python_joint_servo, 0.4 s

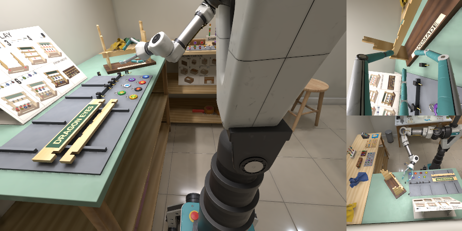R joints 73 106 -118 124 -33 -57 -38, 471 -620 912, 80 -52 -31, -13 34 -93, 70, tips 0 -42 200, 36 20 200, -35 20 200. Torso joints 305. Base. Camera 118 256 1143, 10 -81 -58, -99 -9 -5
arm.servo_j([1.270, 1.843, -2.056, 2.160, -0.577, -0.989, -0.670])
arm.gripper.move(0.070)
arm.move_thumb(0.000, -0.042, 0.200)
arm.move_index(0.036, 0.020, 0.200)
arm.move_middle(-0.035, 0.020, 0.200)
torso.move(0.305)
base.move(0.000, 0.000, 0.000)

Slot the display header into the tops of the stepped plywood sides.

arm.servo_j([1.528, 2.057, -2.035, 2.062, -0.848, -0.001, -0.412])
arm.gripper.move(0.087)
arm.move_thumb(0.000, -0.050, 0.200)
arm.move_index(0.044, 0.025, 0.200)
arm.move_middle(-0.043, 0.025, 0.200)
